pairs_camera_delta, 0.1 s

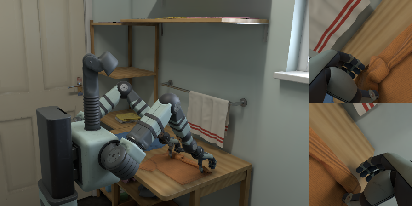R 261 330 1517, 14 93 33, 81 -30 50, 45, tips 12 10 104, 18 68 105, 4 68 105, -10 68 102. L 113 281 1673, 11 92 37, -70 33 -63, 45, tips 12 -11 105, 18 -68 105, 3 -68 105, -10 -69 102. Base. Camera 726, 1 -97 -25

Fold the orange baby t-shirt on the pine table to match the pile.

R: position x=+0 y=+0 z=+0 grip=-1 thumb thumb_x=+0 thumb_y=+1 thumb_z=+0 index index_x=+0 index_y=+0 index_z=+0 middle middle_x=+0 middle_y=+0 middle_z=+0 ring ring_x=+0 ring_y=+0 ring_z=+0 | L: position x=+0 y=+0 z=+0 rotation rx=-0.1 ry=-0.1 rz=+0.0 grip=+1 thumb thumb_x=+0 thumb_y=+0 thumb_z=+0 index index_x=+0 index_y=+0 index_z=+0 middle middle_x=+0 middle_y=+0 middle_z=+0 ring ring_x=+0 ring_y=+0 ring_z=+0 | base forward=+0 left=+0 turn_left=+0.0
